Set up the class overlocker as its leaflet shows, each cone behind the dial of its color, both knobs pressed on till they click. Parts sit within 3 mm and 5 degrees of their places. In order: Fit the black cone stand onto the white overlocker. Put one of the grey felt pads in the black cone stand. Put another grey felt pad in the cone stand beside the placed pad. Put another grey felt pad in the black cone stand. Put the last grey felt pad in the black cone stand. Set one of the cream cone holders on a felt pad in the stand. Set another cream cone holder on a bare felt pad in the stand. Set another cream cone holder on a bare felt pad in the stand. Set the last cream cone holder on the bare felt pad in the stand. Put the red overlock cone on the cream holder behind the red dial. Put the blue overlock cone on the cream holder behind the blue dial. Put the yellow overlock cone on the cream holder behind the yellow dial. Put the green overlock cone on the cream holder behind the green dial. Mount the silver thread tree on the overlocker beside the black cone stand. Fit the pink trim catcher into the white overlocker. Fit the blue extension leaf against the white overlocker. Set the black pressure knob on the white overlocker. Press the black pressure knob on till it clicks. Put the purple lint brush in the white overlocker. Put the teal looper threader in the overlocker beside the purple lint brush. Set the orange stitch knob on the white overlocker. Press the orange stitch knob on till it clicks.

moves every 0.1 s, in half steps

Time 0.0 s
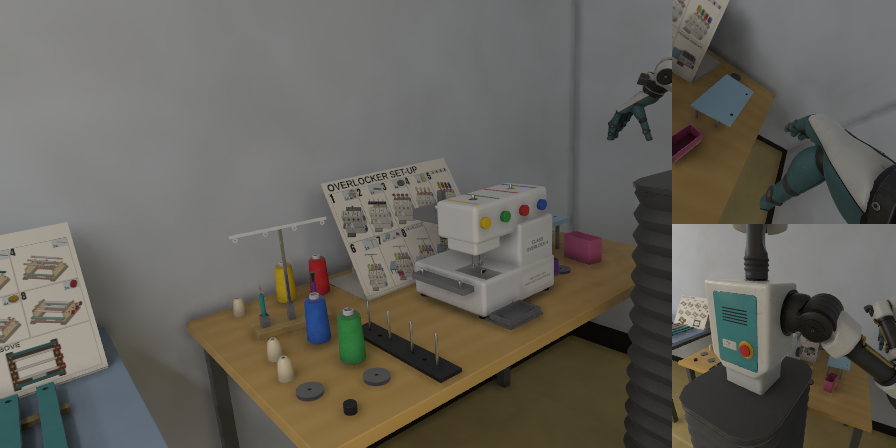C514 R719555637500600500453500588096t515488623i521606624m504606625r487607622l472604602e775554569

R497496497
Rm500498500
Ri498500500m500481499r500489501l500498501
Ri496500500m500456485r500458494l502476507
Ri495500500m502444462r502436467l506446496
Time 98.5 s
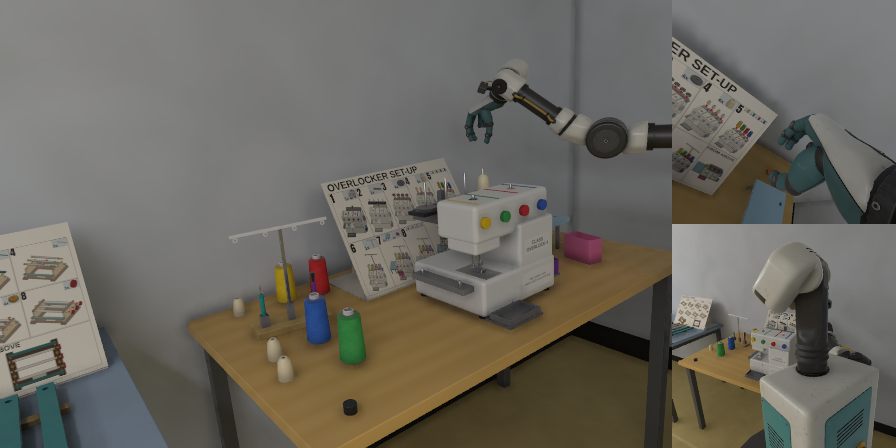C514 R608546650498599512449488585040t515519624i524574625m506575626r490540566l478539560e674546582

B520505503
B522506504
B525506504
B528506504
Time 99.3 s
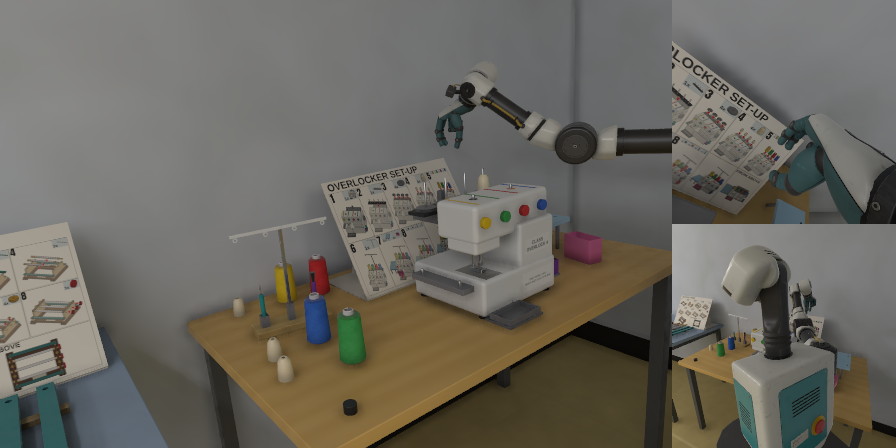C514 R581546638497599512447488584040t515519624i524574625m506575626r490540566l478539560e650546573

B538509506
B541510506
B542510507
B544510507
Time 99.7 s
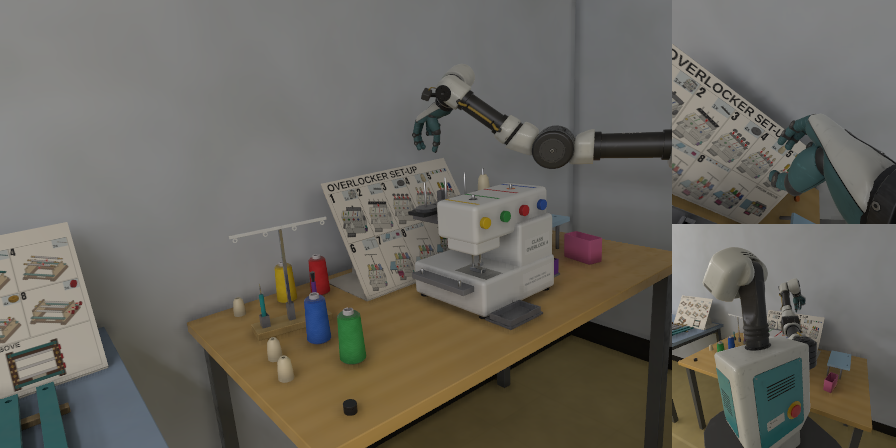C514 R562546629497599512445488583040t515519624i524574625m506575626r490540566l478539560e633546566

B546510508
B546511508
B547512508
B550512508
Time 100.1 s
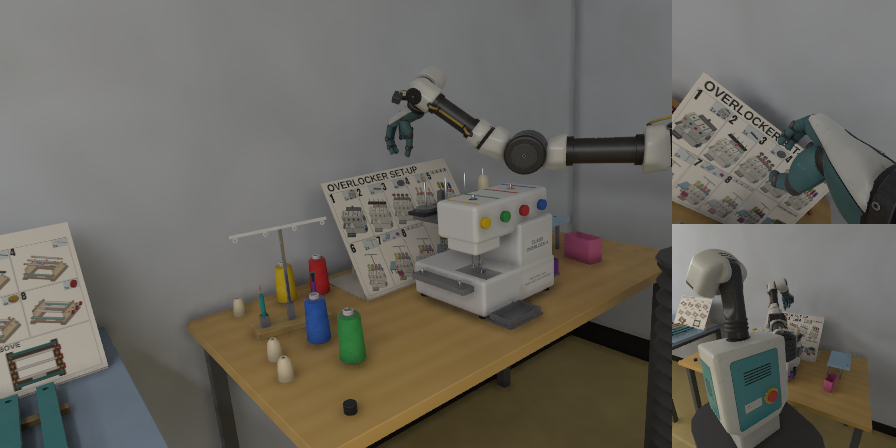C514 R540546619497599512443488581040t515519624i524574625m506575626r490540566l478539560e612546557

B551512508
B552512509
B552513509
B553513509
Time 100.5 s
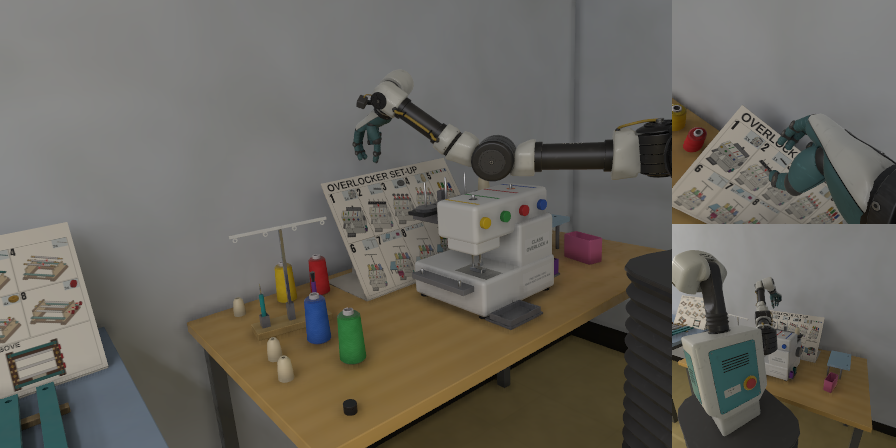C514 R516546607497599512441488580040t515519624i524574625m506575626r490540566l478539560e590546547

B553513508
B553512508
B554513509
B554513509
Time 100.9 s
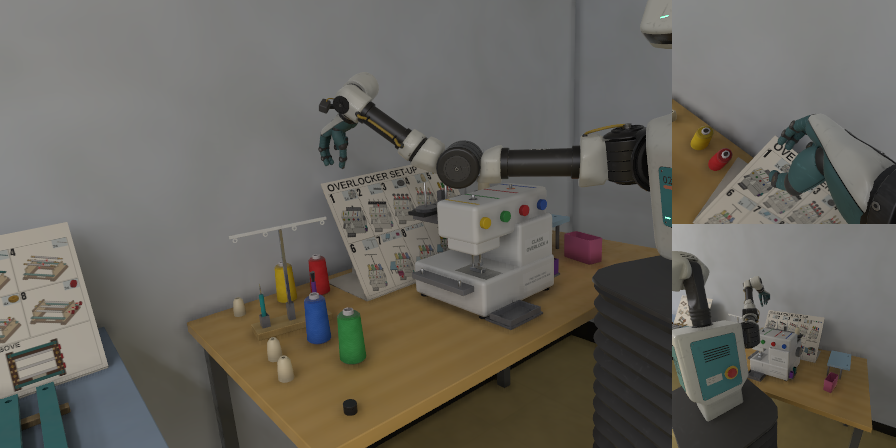C514 R492546593496599512439488578040t515519624i524574625m506575626r490540566l478539560e567546535

B555513509
B554512509
B553512509
B552513508
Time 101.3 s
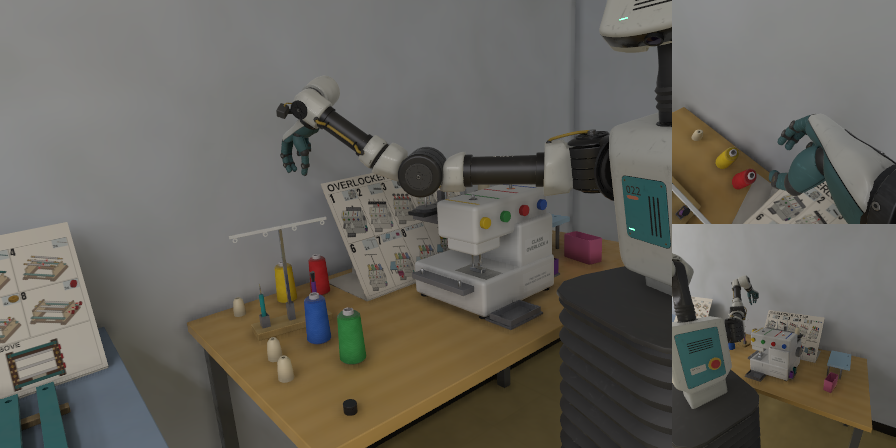C514 R467546580496599512437488577040t515519624i524574625m506575626r490540566l478539560e544546523

B552513508
B552512509
B551512509
B550512508
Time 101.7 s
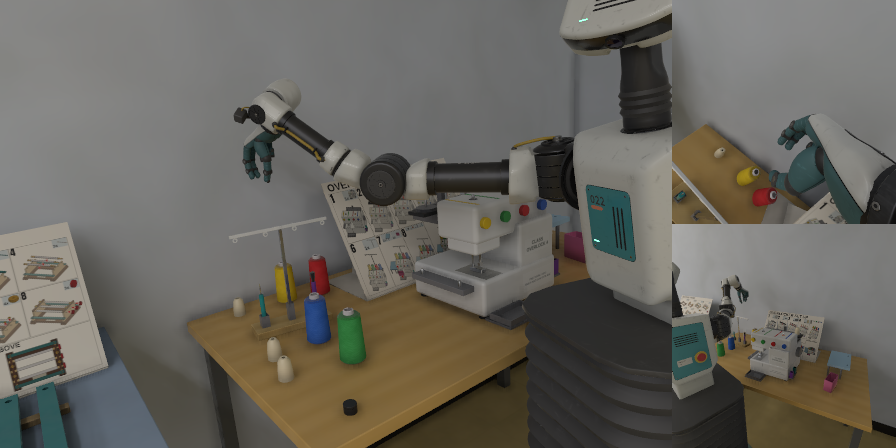C514 R444546566496599512435488575040t515519624i524574625m506575626r490540566l478539560e522546511

B548512508
B547511508
B545511507
B544510507
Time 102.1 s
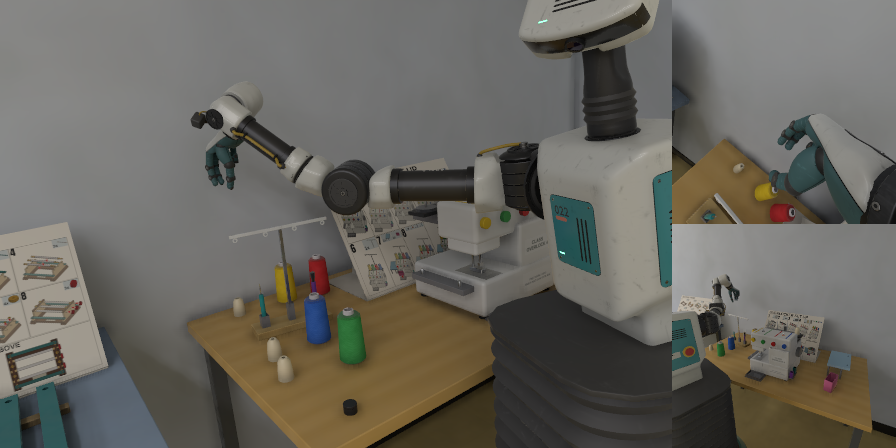C514 R424546553495599512434488574040t515519624i524574625m506575626r490540566l478539560e503547500

B542510507
B541509507
B539509506
B537509506
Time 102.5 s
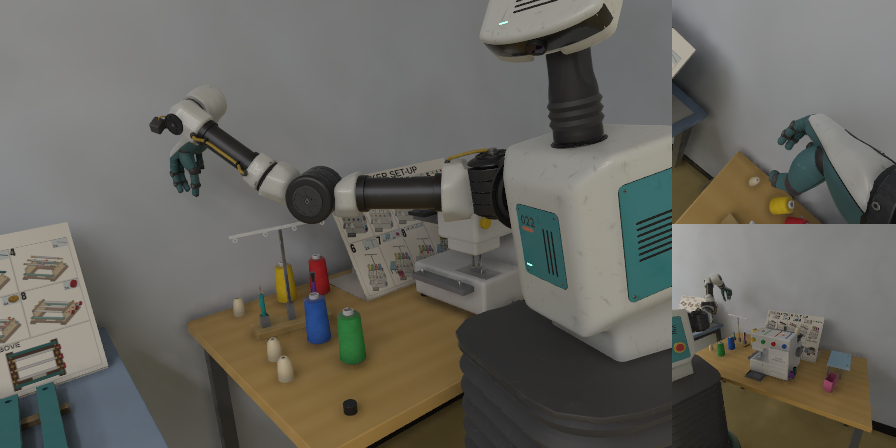C514 R407546541495599512432488573040t515519624i524574625m506575626r490540566l478539560e486547489

B535509506
B532508505
B530507505
B528506505
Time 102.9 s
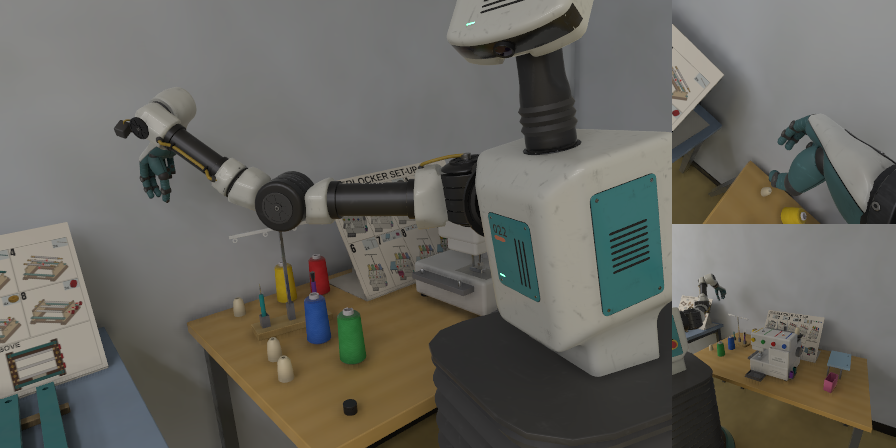C514 R393546531495599512431488572040t515519624i524574625m506575626r490540566l478539560e473547481

B525506504
B524505504
B521505503
B518504503
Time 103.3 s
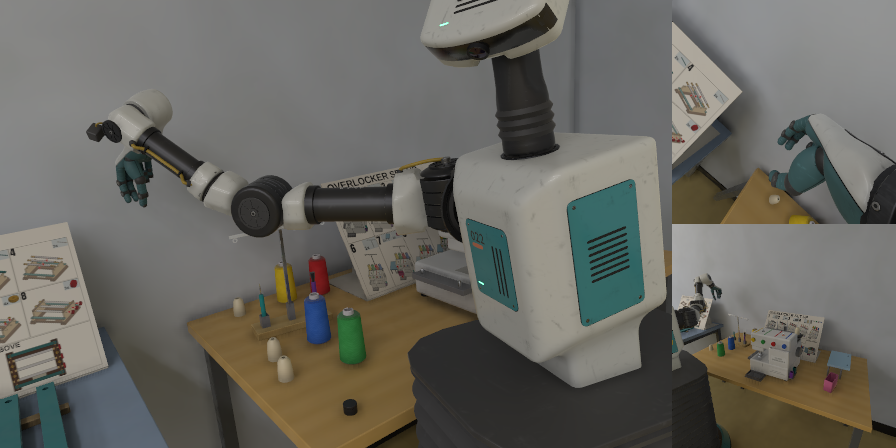C514 R383546524495599511430488571040t515519624i524574625m506575626r490540566l478539560e463547474

B515504502
B512503502
B510502502
B507501501
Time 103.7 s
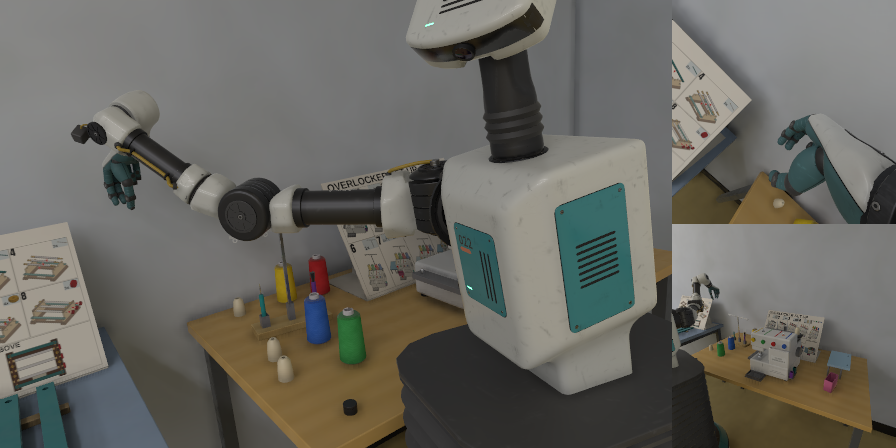C514 R379546521495599511430488570040t515519624i524574625m506575626r490540566l478539560e458547471

B505501501
hold
hold
hold
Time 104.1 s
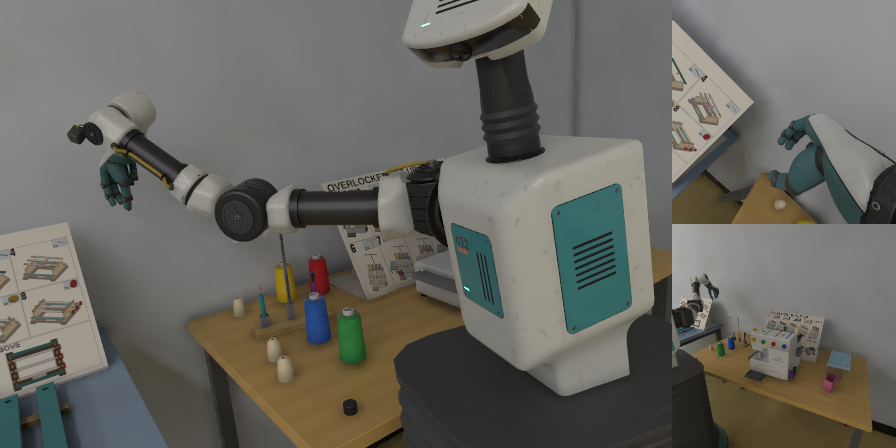C514 R378546520495599511430488570040t515519624i524574625m506575626r490540566l478539560e457547470

hold
hold
hold
hold
hold
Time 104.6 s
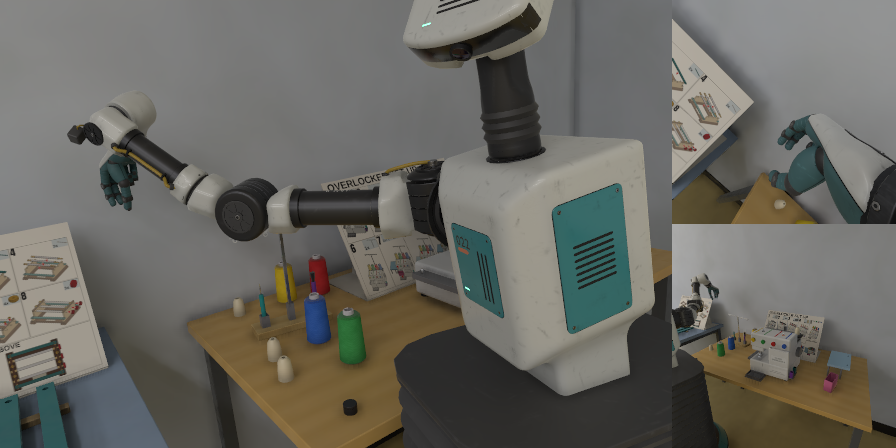C514 R378546520495599511430488570040t515519624i524574625m506575626r490540566l478539560e457546470

R506502506500506500500
R509512514499514501500
R516536538499522501500
R523556557499526501500
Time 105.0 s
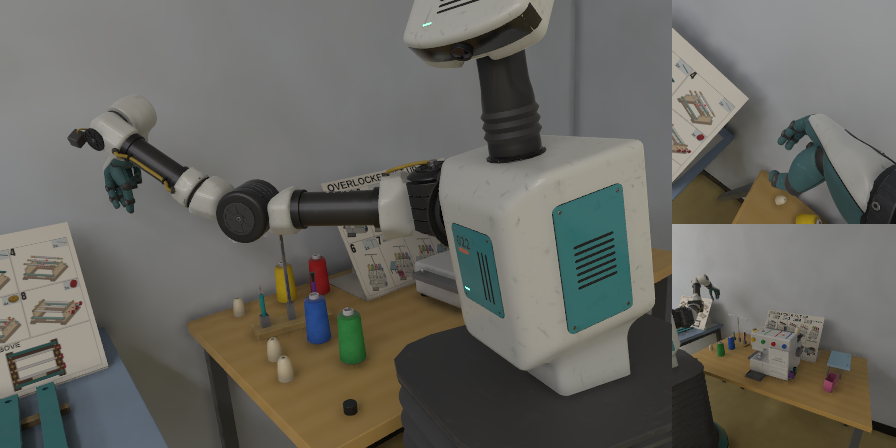C514 R379549523495599511436488576040t515519624i524574625m506575626r490540566l478539560e458548471

R529570574500528500500
R533574576501528501500
R536576576503526500500
R537576574504526501500
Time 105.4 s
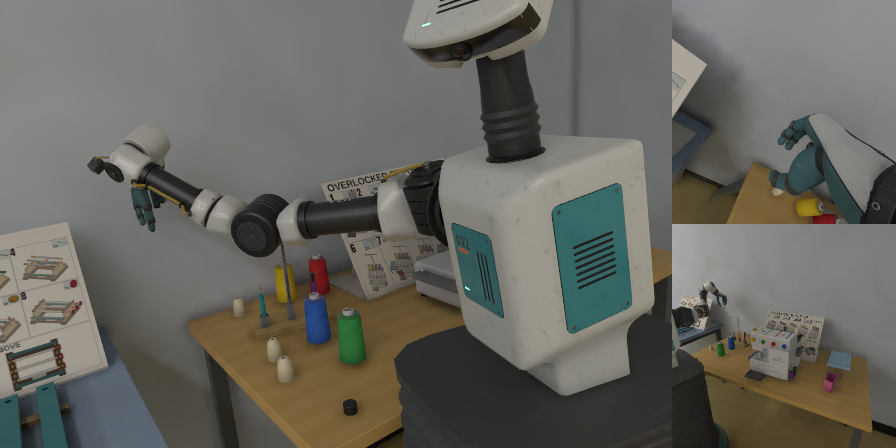C514 R384564538497599512451488586040t515519624i524574625m506575626r490540566l478539560e461558480

R540576571504526501500
R543578571504526501500
R544578570504524501500
R548578568504526501500
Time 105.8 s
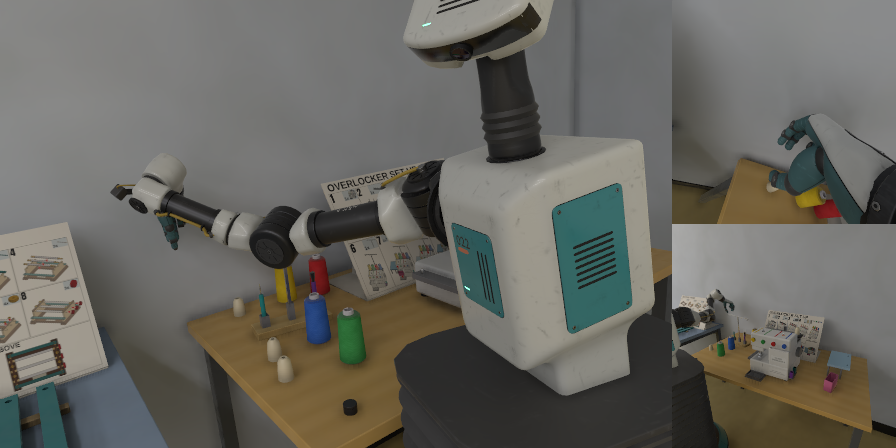C514 R392580553499599515467485593040t515519624i524574625m506575626r490540566l478539560e467566488

R550578564506526503500
R554578562507528501500
R558578558507528501500
R562576554509530503500
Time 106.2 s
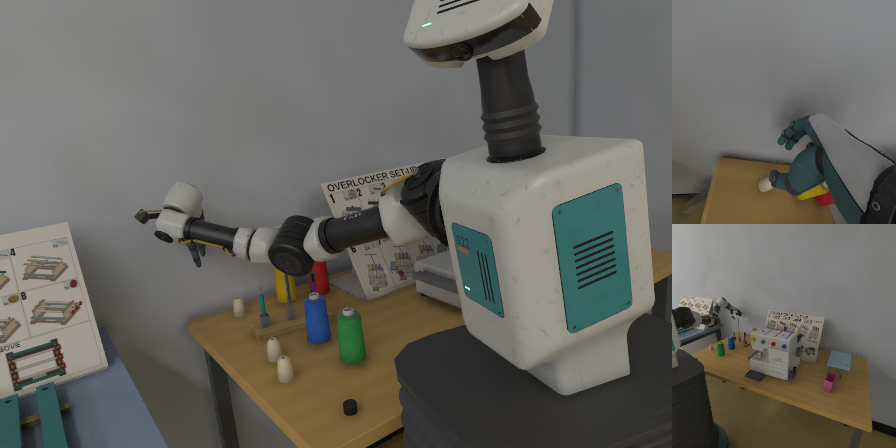C514 R401596566501598519484481597040t515519624i524574625m506575626r490540566l478539560e474573494

R566578546510530504500
R569576541511530503500
R566570527511528503500
R556558514513524504500
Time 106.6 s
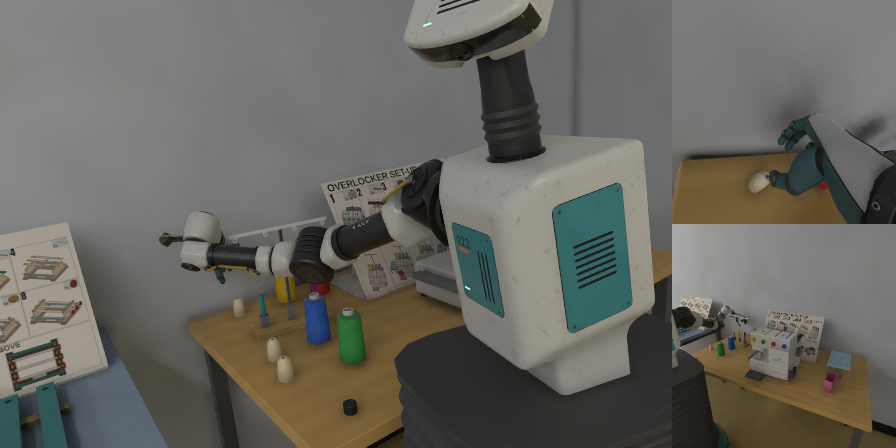C514 R414612574504597526504474597040t515519624i524574625m506575626r490540566l478539560e483581499

R538540503510516504500
R521524498507508501500
hold
hold
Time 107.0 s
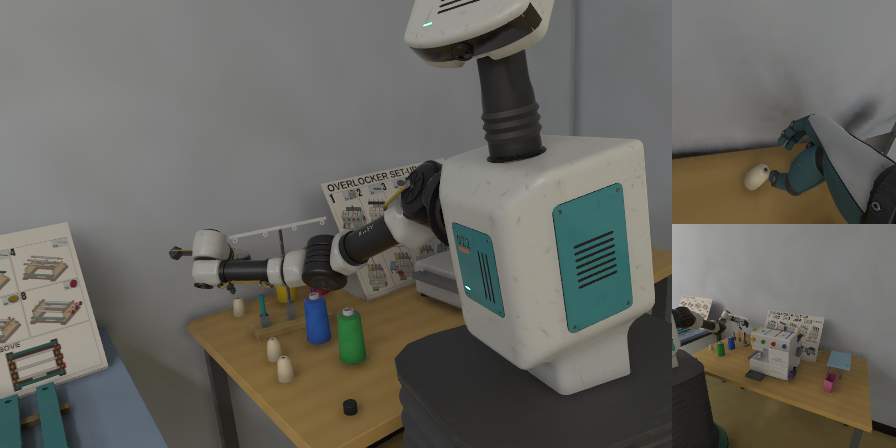C514 R418619575504595531512469594040t515519624i524574625m506575626r490540566l478539560e487586500

hold
R504496498
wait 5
R504494496
hold
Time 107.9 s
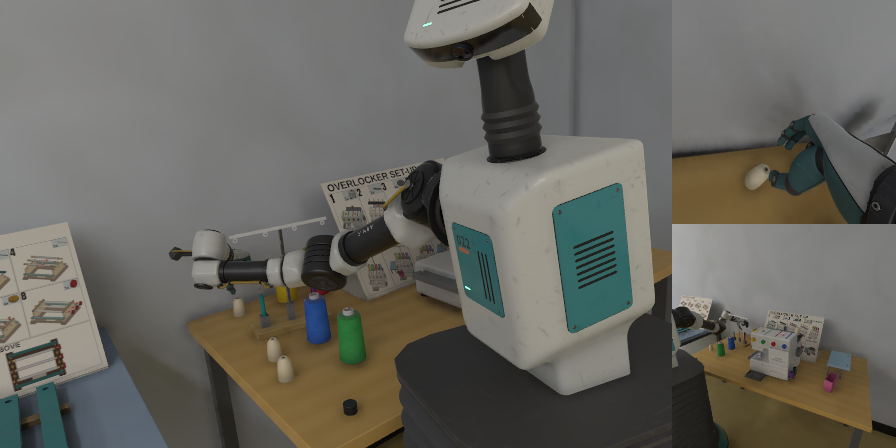C514 R418619575504595531512469594040t515519624i524574625m506575626r490540566l478539560e486585500

hold
hold
R504508498
R503524497501500501500
R503544494
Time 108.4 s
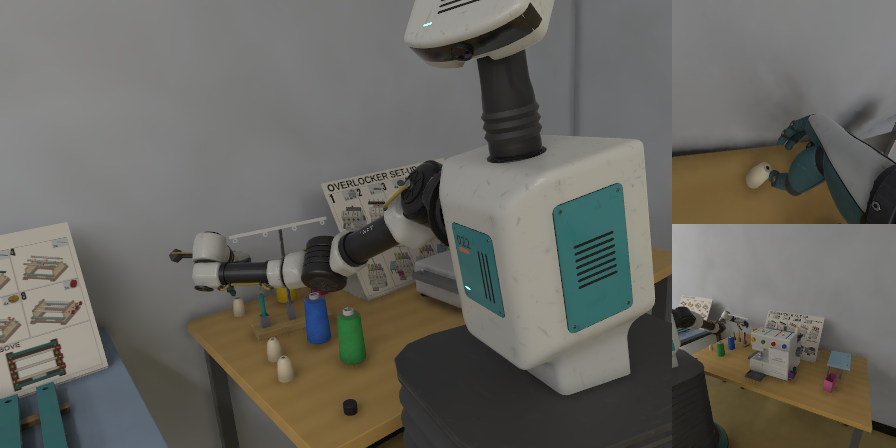C514 R418621575504595531512469594040t515519624i524574625m506575626r490540566l478539560e486586499

R503554494t500505500i500495500m500495500
R504552496
R506540497t500502500i499500500m500499500
R504522498t500506499i500498500m500497499r500500499l501500499
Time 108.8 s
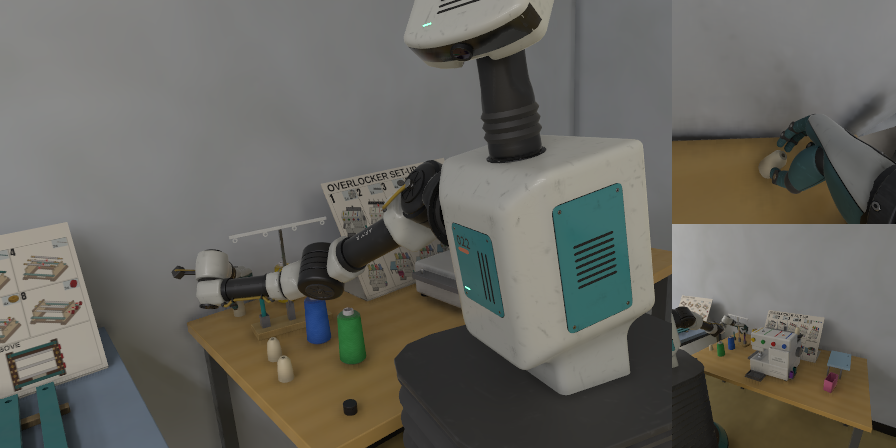C514 R418631575504595531512469594032t515523624i524570625m506571626r490540566l478539560e484588495

R504512498t500501500i500500501m500499500r500500501l501500500
Rt500505499i500496500m500496499r500500499l500500499
Rt500498500i500499500m500500501r500500501l500500501
Rm500501500
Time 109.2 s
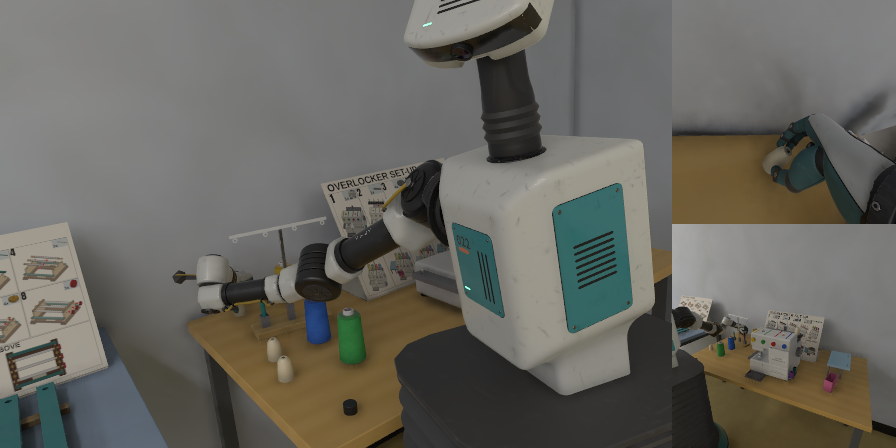C514 R418634575504595531512469594028t515526624i523569626m506569625r490540566l479539559e483588494

Rt500503501i500494500m500496501
Rt500508501i500495500m500495500
Rt500504500i500494500m500495500
Ri500498499m500498499
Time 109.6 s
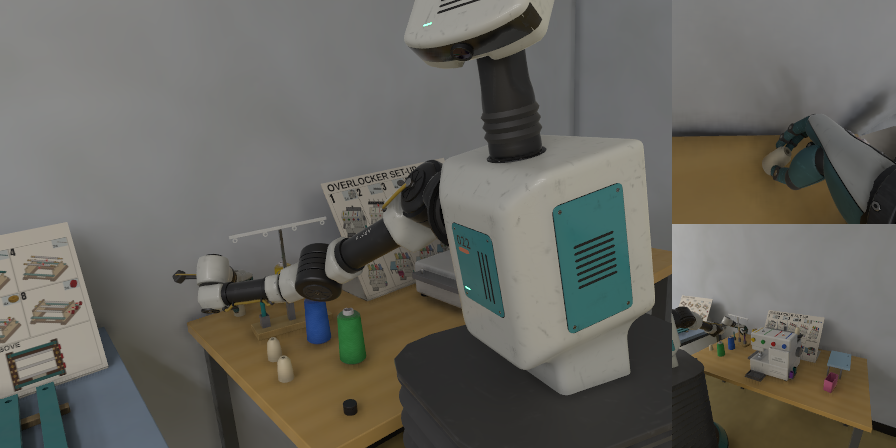C514 R418633575504595531512469594025t515527625i524567626m506566626r490540567l479539560e483588494

R506496497t501507497i499495498m500496498r500500499l500500499
Rt501514497i499493498m500494498r500500497l500500497
Rt502517495i499492498m500493497l501500497
Ri499492498r500500497
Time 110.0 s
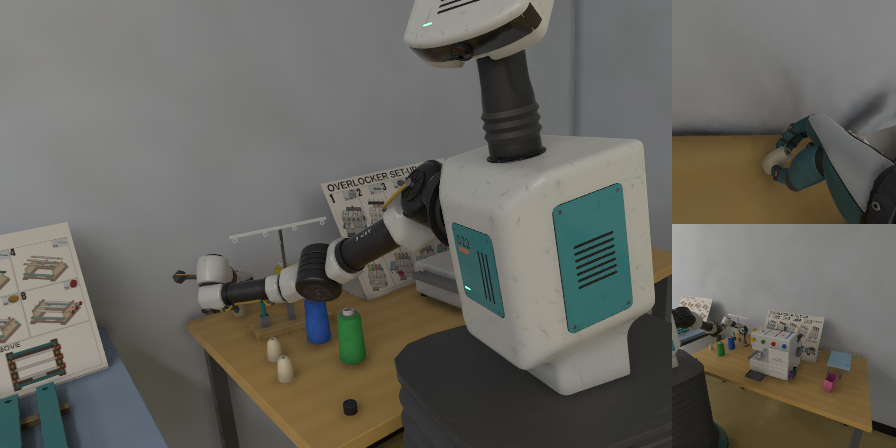C514 R418633575504595531512469594023t515528624i524566625m506565625r490540564l479539558e483588494

Ri499491498r500500497l501501497
Rt501515496
Rr500500497
Rm500494498r500500497l500500498
hold
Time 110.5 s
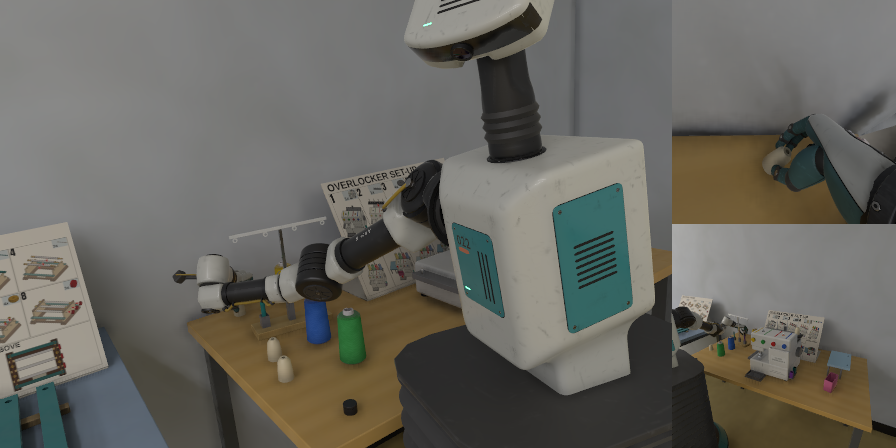C514 R418633575504595531512469594022t515528624i524565626m506565625r490540560l479540554e483588494

R506492497r500501497l500500498
R504476496
R503454494501502501500t502515496r500501498l500501498
R494422486504502501500
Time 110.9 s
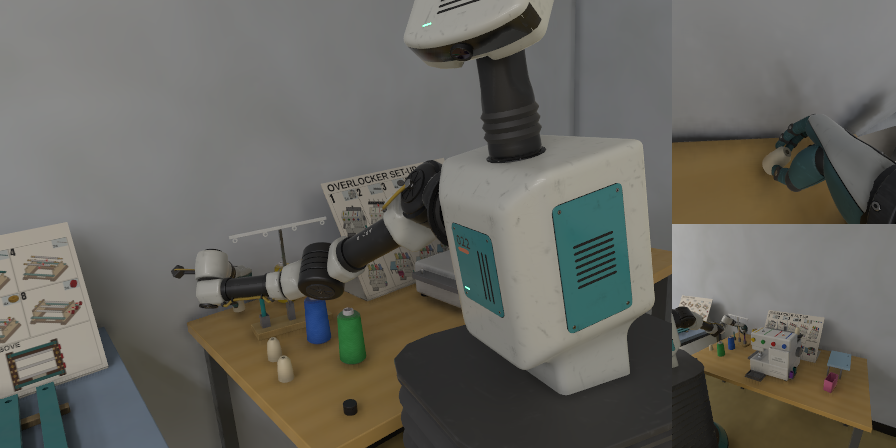C514 R418628574504595532513468594022t515528624i524565626m507565625r490541557l479541552e485588496

R485402475504502501500
R478386471506500500500r499501499l500501499
R478382471
R481380476503496500500
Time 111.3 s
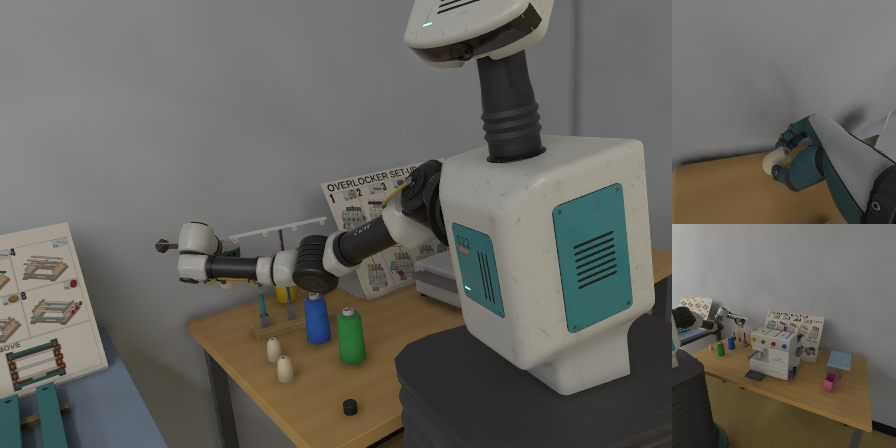C514 R413607569504594534513465593022t515528624i524565626m507565625r490542556l478542551e483584496

R484378479
R487378485500494500500
R487378488500494500500
R488378492500494500500
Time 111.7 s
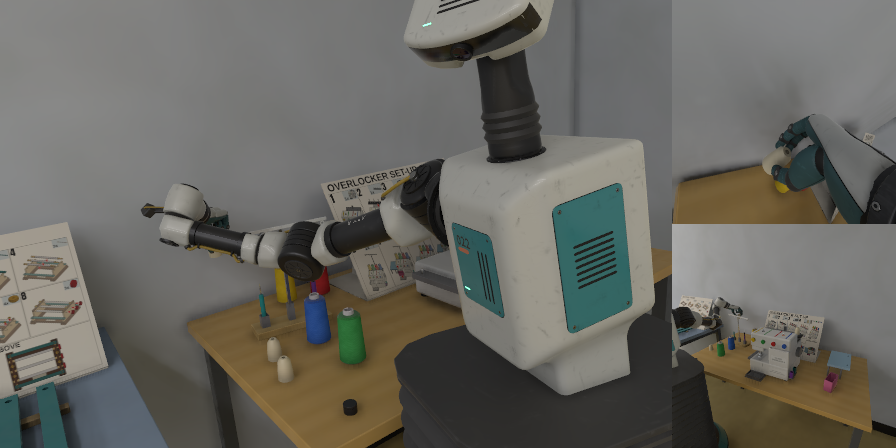C514 R410584567502594535509465593022t515528624i524565626m507565625r490542556l478542551e477577496

R490376493500492500500
R494378497500492500500t503516496r500501499
R497378503500490500500
R497382506500490500500
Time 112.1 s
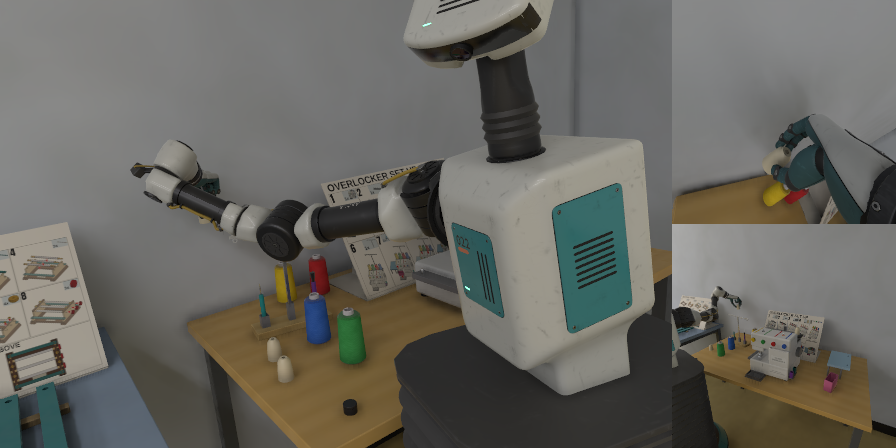C514 R408561567501594534504466594022t515528624i524565626m507565625r490543556l478542551e469564492

R500392506497490500500
R502418504497490500500
R504448504497490500500
R503476503
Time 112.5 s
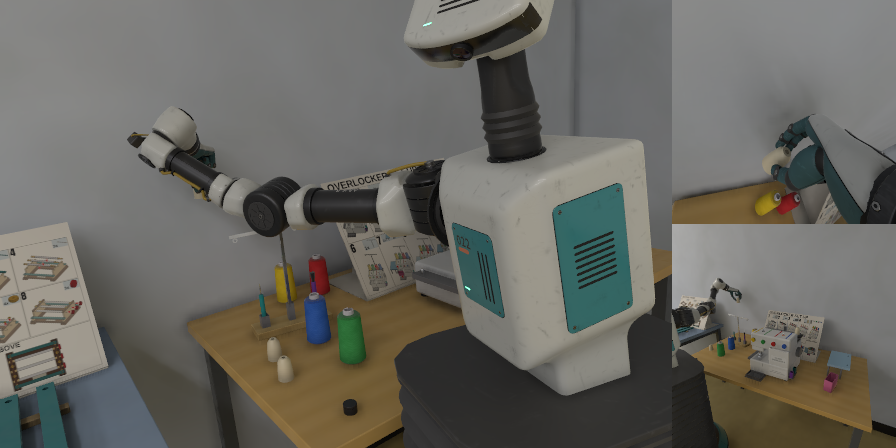C514 R407547568499595532497468595022t515528624i524565626m507565625r490543556l478542551e466550489

R504490501
hold
hold
hold
B500501497
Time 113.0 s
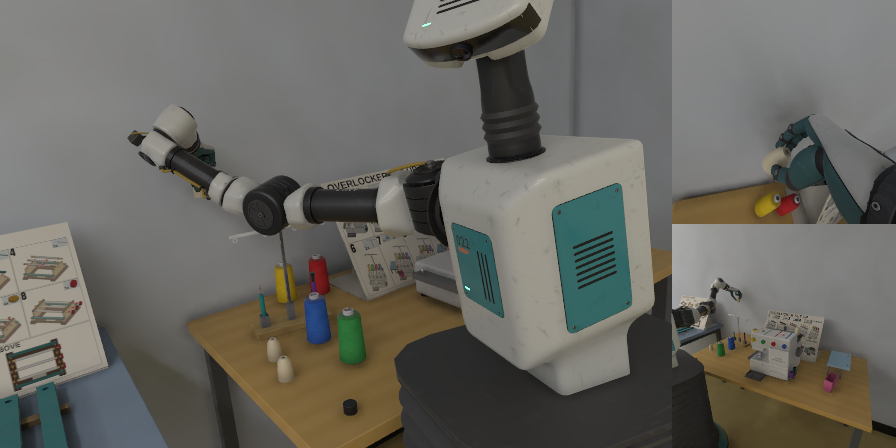C514 R407547568499595532497468595022t515528624i524565626m507565625r490543556l478542551e466550489

B499504490
B497508478
B496513465
B495517454
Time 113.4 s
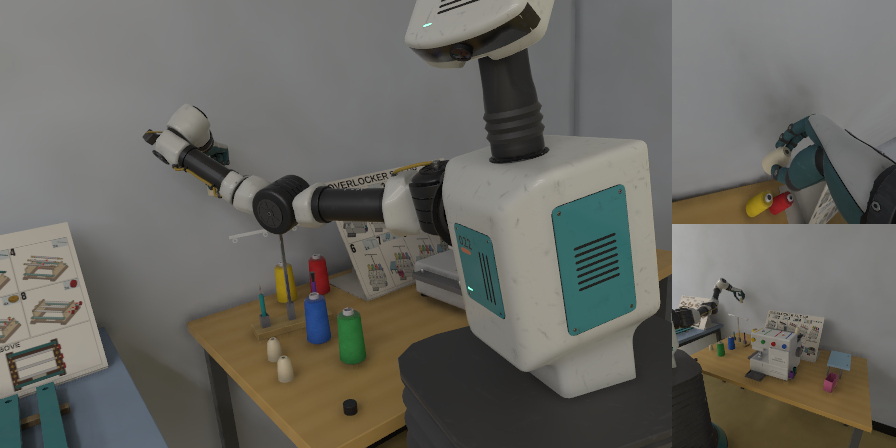C514 R418547575501595532502468595022t516528624i524565626m507565625r490543556l478542551e472550492

B495521444
B494524435
B494526429
B493528423
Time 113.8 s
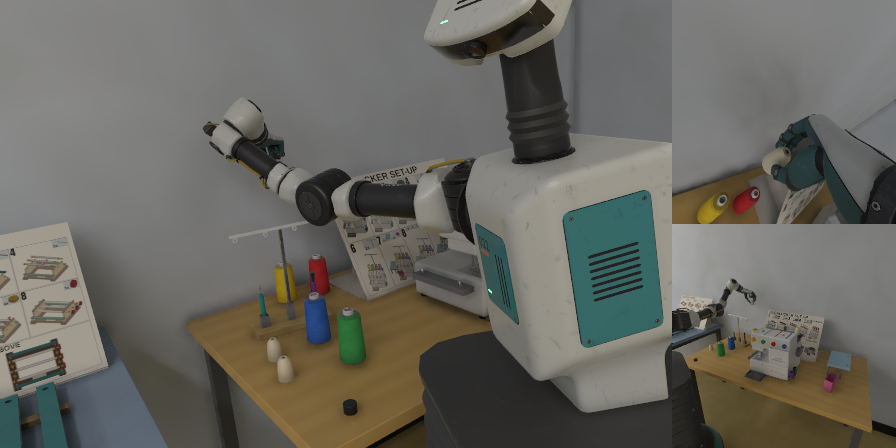C514 R455547589507595532519468593022t516528624i524565626m507565625r490543556l478542551e494550499

B493530420
B493530419
B493530418
B493529420
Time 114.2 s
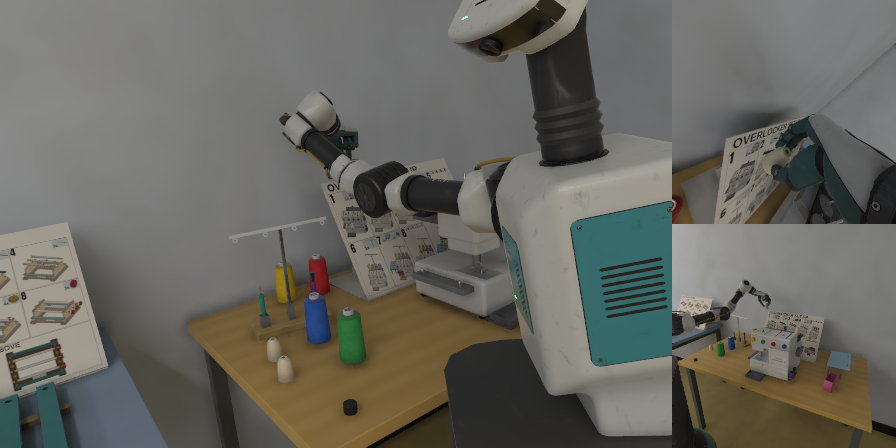C514 R506547598513595529540468586022t516528624i524565626m507565625r490543556l478542551e523550501

B493528426
B493526431
B494522440
B495519448
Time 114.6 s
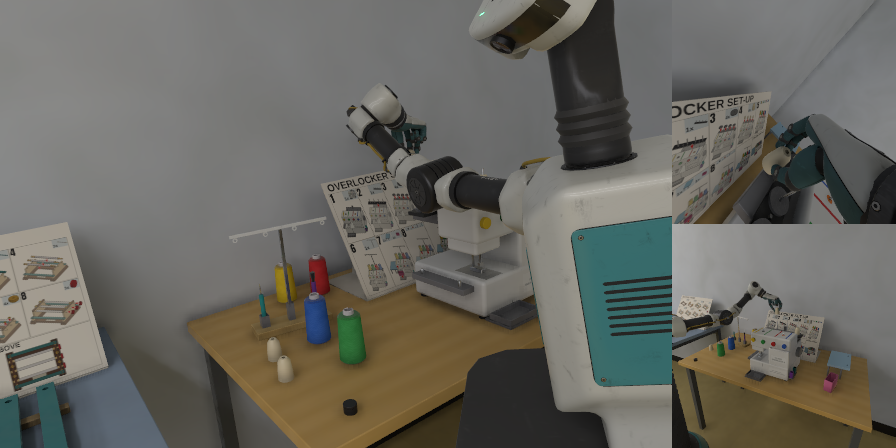C514 R551547596519595526556468576022t516528624i524565626m507565625r490543556l478542551e548550498

B496515460
B497511470
B499506483
hold
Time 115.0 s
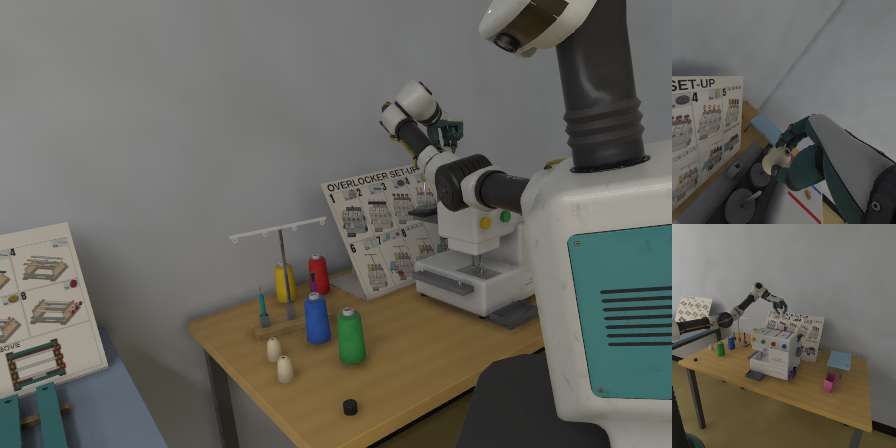C514 R571547592521595524563468570022t516528624i524565626m507565625r490543556l478542551e559550494

Ri498490497m499495499
hold
hold
hold
